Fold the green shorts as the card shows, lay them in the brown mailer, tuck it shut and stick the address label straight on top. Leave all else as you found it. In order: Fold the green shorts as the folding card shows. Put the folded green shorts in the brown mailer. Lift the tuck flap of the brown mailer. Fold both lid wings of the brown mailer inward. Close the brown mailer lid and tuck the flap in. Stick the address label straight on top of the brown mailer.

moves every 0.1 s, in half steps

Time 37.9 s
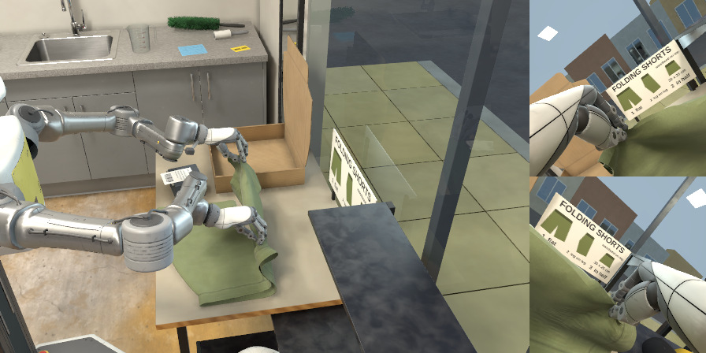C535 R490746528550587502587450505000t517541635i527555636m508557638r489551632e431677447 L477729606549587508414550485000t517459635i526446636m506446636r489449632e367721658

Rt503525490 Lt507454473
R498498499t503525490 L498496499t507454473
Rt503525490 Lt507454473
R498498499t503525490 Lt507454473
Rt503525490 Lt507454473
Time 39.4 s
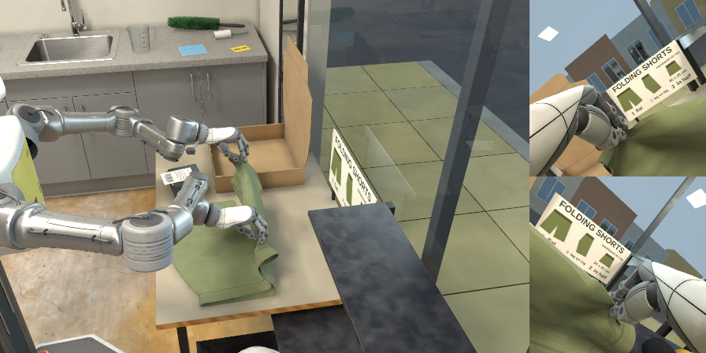C535 R490746528550587502586450505000t517541635i527555636m508557638r489551632e431677447 L477729606549587508415550485000t517459635i526446636m506446636r489449632e367721657

Rt503525490 Lt507454473
Rt503525490 Lt507454473
Rt503525490 Lt507454473
Rt503525490 Lt507454473
Rt503525490 Lt507454473
R496502498t503525490 L496504498t507454473
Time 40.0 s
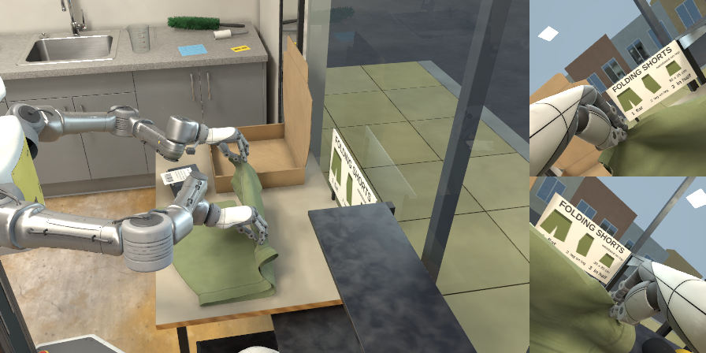C535 R490746528550587502586450505000t517541635i527555636m508557638r489551632e431677447 L477729606549587508415550485000t517459635i526446636m506446636r489449632e367720657

R494508499t503525490 L494514499t507454473
R489516499t503525490 L487526498t507454473
R486520497t503525490 L483534498t507454473
R481520497t503525490 L478534496t507454473e486518502
R479516497t503525490 L474528494502502501500t507454473
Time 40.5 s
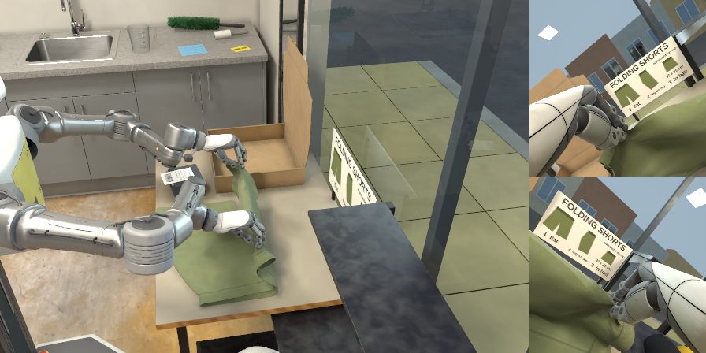C535 R487750528550587502586450505000t517541635i527555636m508557638r489551632e432680447 L474736606549587508415550485000t517459635i526446636m506446636r489449632e364725658

R478512496t503525490 L469524496t507454473
R473510496t503525490 L464520496t507454473
R471508495t503525490 L461516494t507454473
R470508494t503525490 L459514493t507454473
R471508495502500501500t503525490 L457514492t507454473
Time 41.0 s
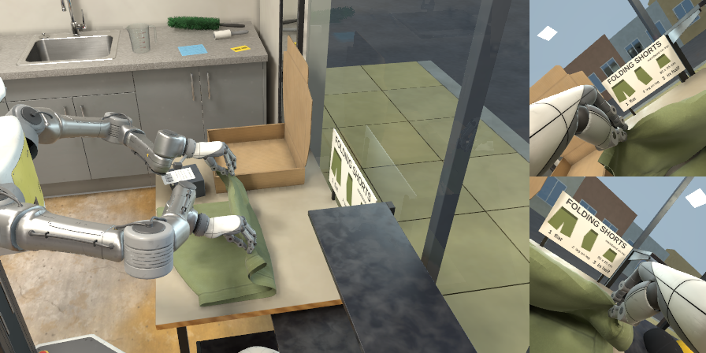C535 R481753527550587502586450505000t517541635i527555636m508557638r489551632e431682446 L465741605549587508414550486000t517459635i526446636m506446636r489449632e358729660

R471510495t503525490 L457514492t507454473
R471508495499500502500t503525490 L459514493499500502500t507454473e481508506
R471508495t503525490 L459514493t507454473e483504507
R471508495501500503500t503525490 L459512493501500503500t507454473
R471508495500500504500t503525490 L459512493500500504500t507454473
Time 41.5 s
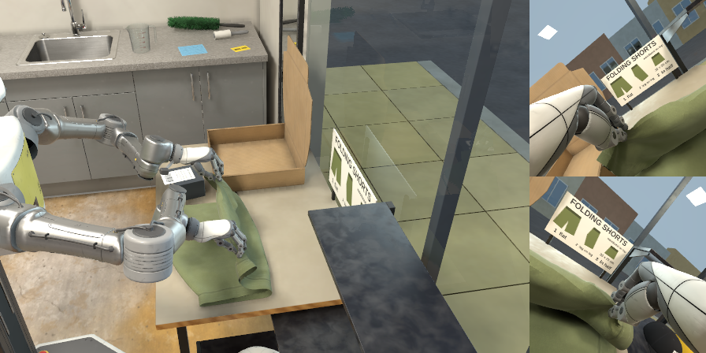C535 R474756526549587503587451505000t517541635i527555636m508557638r489551632e431684445 L454746603548587508414549486000t517459635i526446636m506446636r489449632e352732662

R474508494t503525490 L460514491t507454473
R476510495499500502500t503525490 L461516492t507454473
R475512497500500504500t503525490 L463518493500500504500t507454473
R475514497500502504500t503525490 L465520494t507454473
R476516495500502504500t503525490 L465524494500500504500t507454473
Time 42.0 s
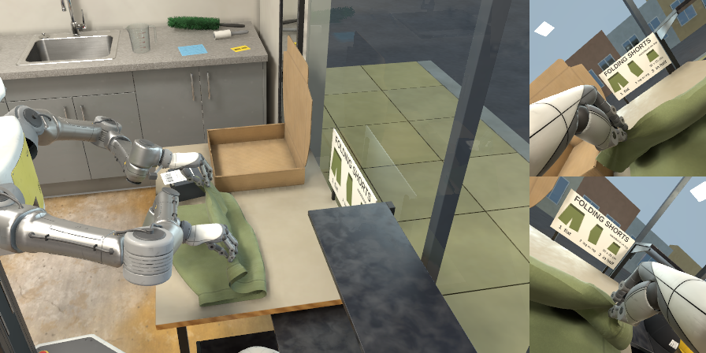C535 R467759525546589502589454504000t517541635i527555636m508557638r489551632e431686445 L444750601546589508412546486000t517459635i526446636m506446636r489449632e346735662

R478518496500502504500t503525490 L465528494499500506500t507454473e481508502
R478518496500502504500t503525490 L468528493499500506500t507454473e484508501
R479518497500502504500t503525490 L470530494500500504500t507454473e482510500
R480520495500502504500t503525490 L471532495500500504500t507454473
R482520496500502504500t503525490 L473532496500500504500t507454473
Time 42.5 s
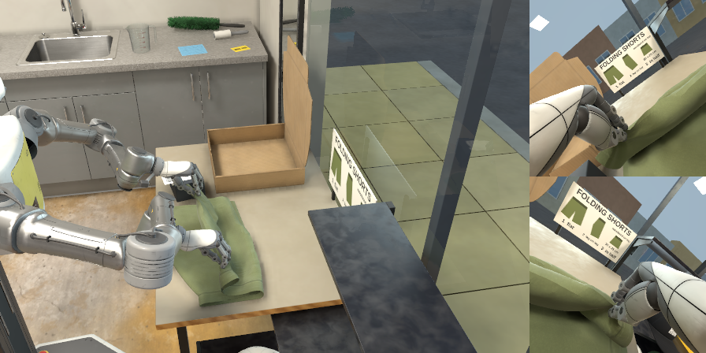C535 R462765524542591502591458503000t517541635i527555636m508557638r489551632e431689446 L436759600541591507410542485000t517459635i526446636m506446636r489449632e340738663

R484520497500502504500t503525490 L478532496500500504500t507454473
R486522497t503525490 L479534497498500504500t507454473
R486524497501500503500t503525490 L482536496498500504500t507454473
R486524497500500504500t503525490 L482538496t507454473
R490522497t503525490e502506510 L484534497501500503500t507454473e488510497
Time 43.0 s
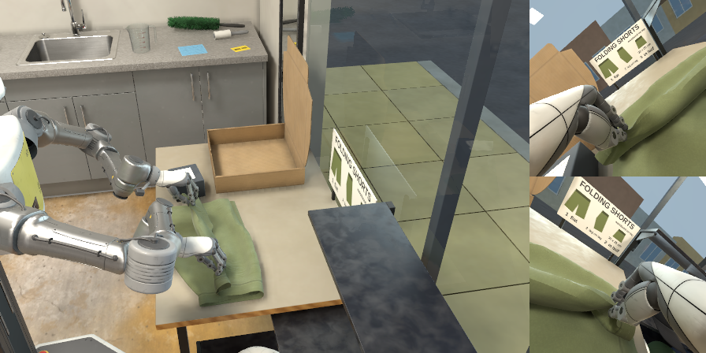C535 R458771523539592501592461502000t517541635i527555636m508557638r489551632e431694446 L431769599538592507409539485000t517459635i526446636m506446636r489449632e335743661

R492520498t503525490e505500513 L486532497t507454473e492506498
R494516499499500502500t503525490e505498509 L492526498499500502500t507454473
R494510499t503525490e503500508 L494518499499500502500t507454473
R496506498t503525490e502500505 L496510498t507454473
Rt503525490 Lt507454473
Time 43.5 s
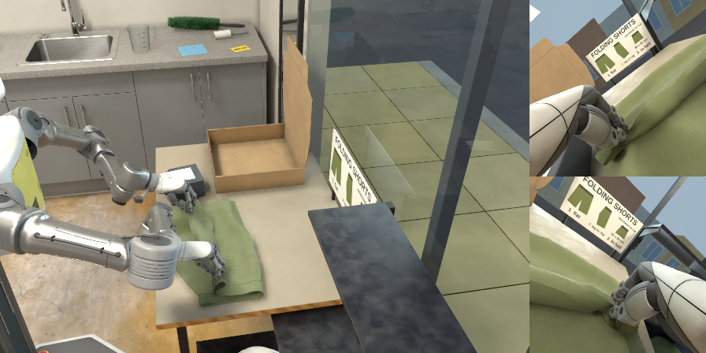C535 R457775523538593501593462502000t517541635i527555636m508557638r489551632e432694449 L429775599537593506409538485000t517459635i526446636m506446636r489449632e333745661

Rt503525490 Lt507454473
Rt503525490 Lt507454473
Rt503525490 Lt507454474
R498496499t502517493i497492497m498494496r500506501 L498496499t504463481i494519490m500509493r499495501
R498492499t498497498i500512501m499512498r499519502 L498492499t499492495i499496499m501488499r499480502
R499490497501498503500t496477499i501528500m499530500r500529501 L498488499499500502500t496520500i501471502m501474500r500468502
R499488497502498505500t495471500i499531499m499526499r500530500 L498488499500500504500t495530500i500470500m500469500r500469500
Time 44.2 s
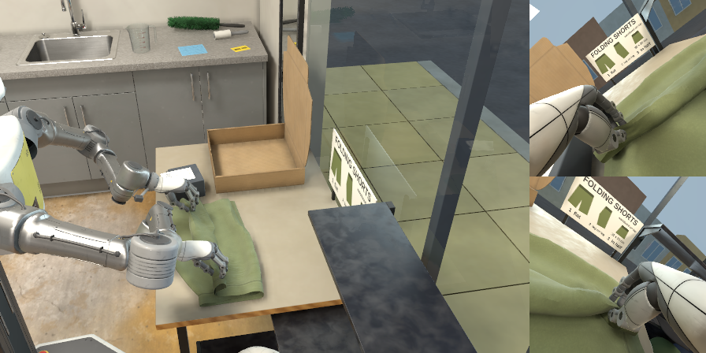C535 R457774523536593501593464502028t515530634i527573637m507576637r488574633e432693448 L429774598536593506408536485019t516465634i526431637m507428636r488424634e333744661

R500488500501498507500t496475500i499524498r500517498 L498488499499500506500t495532501i499476499m500476499r501483498
R500488500499498506500i498510499m500508498r500511498 L501490498499500506500t498515500i498487498m500488499r500492498
R501490498499496506500t500497500 L501490498499500506500m500497500
R501490498499496506500 L501490498499500506500
R501490498499498506500 L500490500499500506500i500499500
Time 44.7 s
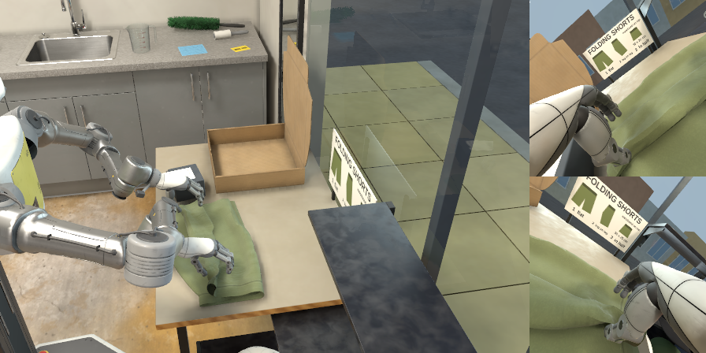C535 R458772523531595502595469505060t512513634i525589635m507588635r489589631e431689446 L429772598530595505406531484060t512488634i524411635m507411636r489411632e336742662

R500492500501498507500 L502490501499500506500
R502492501501498507500 L502492501499500506500
R503494499499498506500 L502494501499500506500
R503494499499498506500 L503494499499500506500
R503494499501496507500 L503494499499500506500
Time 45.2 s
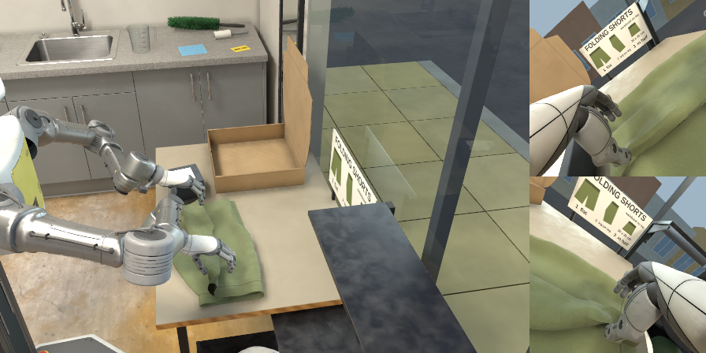C535 R458771523525597502597475507059t512513634i525589635m507589635r489589631e431686445 L430770599525597504404525484060t512487634i525411635m507411636r489411632e339740662

L503494499499500506500
R501496498500498504500 L500496500499500506500
L500496500
R500498500500498504500 L500496500499500502500
L500498500
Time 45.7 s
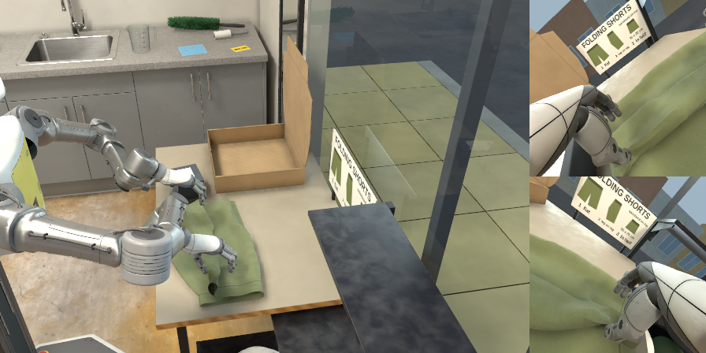C535 R459771523521598502597479509059t512513634i525589635m507589635r489590631e431684443 L431770599521598503404521484060t512487634i525411635m507411636r489411632e341738663

R498498499500500500500
R498498499
hold
hold
R498498504500500504500 L505498498500500504500
R500498509500498509500 L513498495500500509500
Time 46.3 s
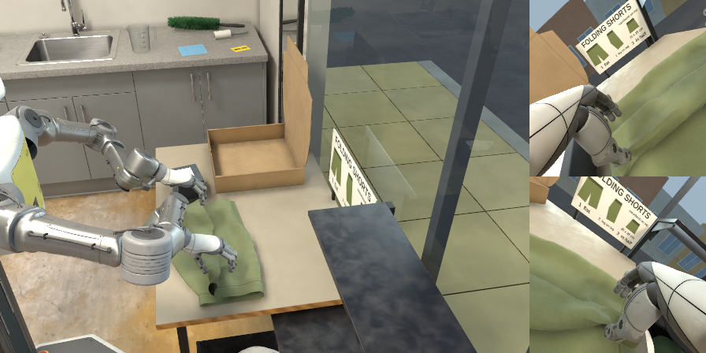C535 R459771523520598502598480509059t512513634i525589635m507589635r489590631e431684444 L431770599520598503403520484060t512487634i525411635m507412636r489411632e342738662

R502498514497498514500 L521498493499500515500
R501500516496496518500 L527500491497500519500
R501500516497496519500 L526500493497500519500
R499500515499496520500 L523500494497500519500
R500500513499496520500 L519500494497498519500
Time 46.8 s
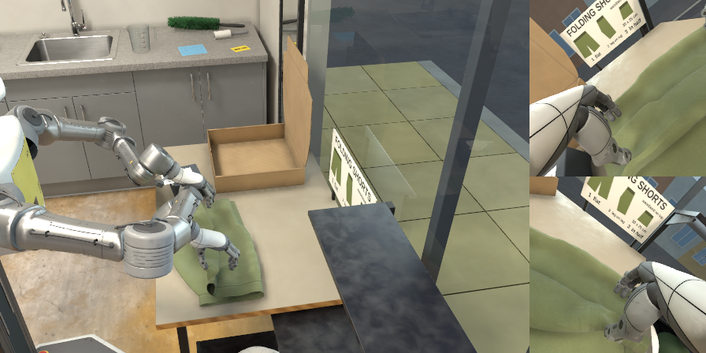C535 R459771528504600500599496512059t512513634i525589635m507589635r489590631e432682446 L437771597504600501401504484060t512487634i525411635m507412636r489411632e352734660

R500500513497496519500 L516500495497498519500e539478488
R499502511497496519500 L513504495497500519500
R500504509498496521500 L513506497497500521500
R501506503498496521500 L508506497497500521500
R501508503497496519500 L505508498497500519500
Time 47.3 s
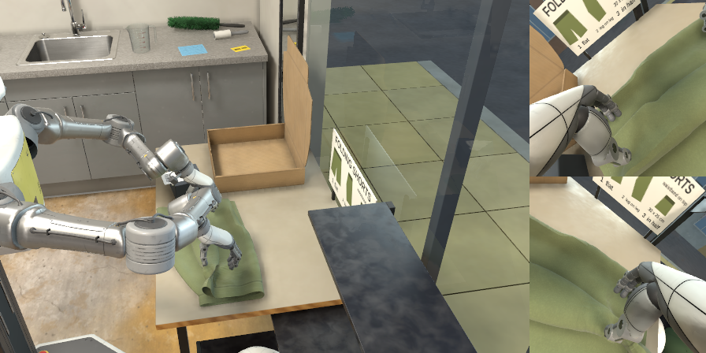C535 R458772530485599497598515515059t512513634i525589635m507589635r489590631e432681448 L440772596485599498403485483060t512487634i525411635m507412636r489411632e361730657

R500516500498498513500 L501516498499500511500
R496524498 L498524499500500504500
R494526499 L496526498499500502500
R494522499 L495522497
R496512498500500500500 L496512500
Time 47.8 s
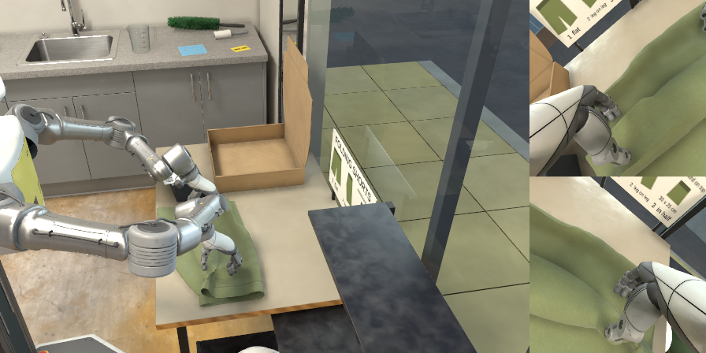C535 R458778530480598496596521516059t512513634i525589635m507589635r489590631e432685450 L440778596479598497404479484060t512487634i525411635m507412636r488411632e362731655

hold
L498498499
hold
L496498498
R494498499 L492498498
R487498498 L484498497
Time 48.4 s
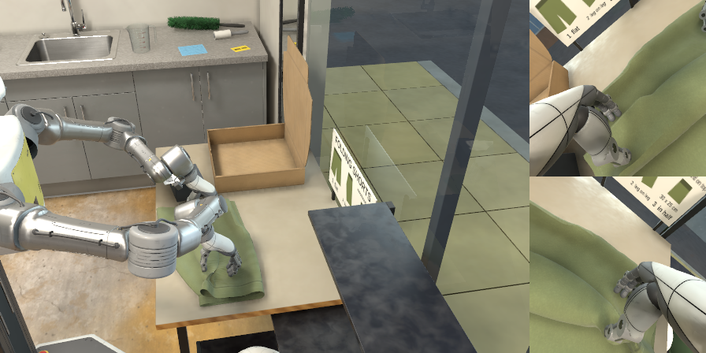C535 R457779530479598496596521516059t512513634i525589635m507589635r489590631e432685450 L439779596479598497404479483060t512487634i525411635m507412636r489411632e361732655

R479498497 L475498497
R476498495 L469498496
R471498495 L465498494
R471500495 L465500494
R473500496 L467500495
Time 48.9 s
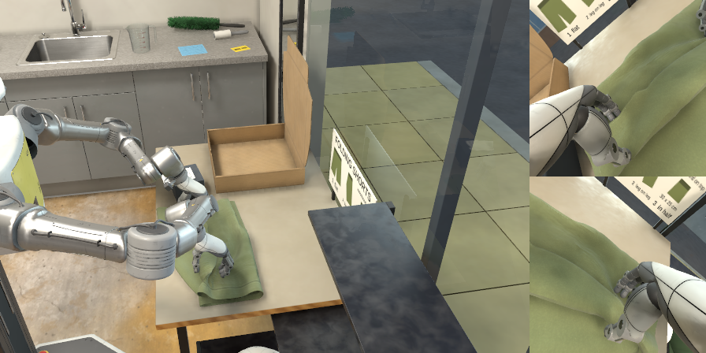C535 R451779529480598496597521516060t512513634i525589635m507589635r489590631e432685448 L431779594479598497404479483060t512487634i525411635m507412636r489411632e357733657

R473500496 L467500495
R473498496 L466498492
R471498495 L466498492e489500508
R471498495 L465498494
R471500495 L465500494
